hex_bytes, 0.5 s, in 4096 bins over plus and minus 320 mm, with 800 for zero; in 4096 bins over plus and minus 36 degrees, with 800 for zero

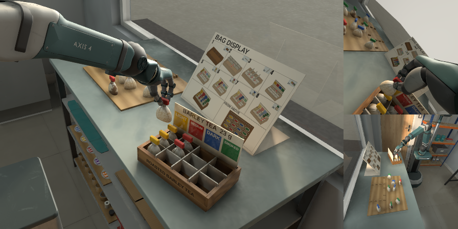R -5 454 728, 14 98 13, 52 -18 83, 8, tips 15 35 124, 21 58 125, 4 58 125. Base. Camera 642, 3 57 82, 100 -5 0

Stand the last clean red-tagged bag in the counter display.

64B6437728207979D8FFF800800800800800800800800800800800800
